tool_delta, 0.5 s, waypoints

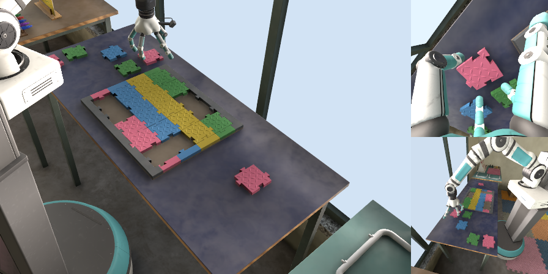R -197 896 1418, 0 100 0, -83 0 -56, 98, tips 0 -57 147, 112 -37 130, 34 46 147, -34 46 147, -111 -36 131. Base. Camera 938, 2 70 71, 100 -3 0

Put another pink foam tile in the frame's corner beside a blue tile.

R504503507500500500501t500500500i502499499m500500500r500500500l497499497
